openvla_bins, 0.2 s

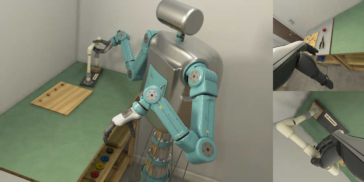R -289 -317 2004, -97 -23 6, -17 86 48, 22, tips 15 27 124, 21 65 126, 4 62 125. L -66 183 1159, -13 87 48, 92 -7 39, 96, tips 15 12 123, 21 -106 124, 4 -106 125. Base. Camera 988, 13 -87 -48

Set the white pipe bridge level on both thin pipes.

127 132 130 127 126 121 19 128 128 128 128 128 128 128 128 128 128 128 128 128 128 128 255 128 128 128 128 128 128 128 128 128 128 128 128
